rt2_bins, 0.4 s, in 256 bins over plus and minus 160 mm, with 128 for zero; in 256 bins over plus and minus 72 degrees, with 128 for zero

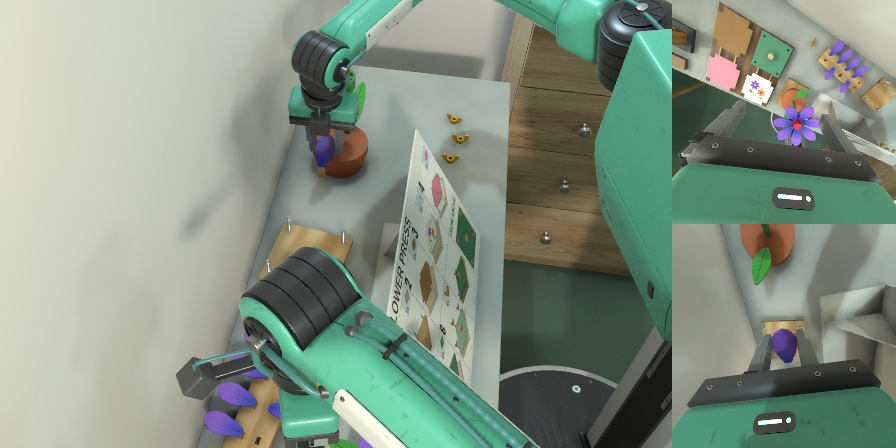R 511 -385 228, -4 -11 -99, -96 30 1, 34. L 600 242 463, 0 0 -100, 0 -100 0, 110. Base. Camera 614 553 1143, -8 -63 -77, -99 13 0

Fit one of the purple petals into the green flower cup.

0 84 56 171 127 128 68 255 128 128 128 128 128 128 0 128 128 128
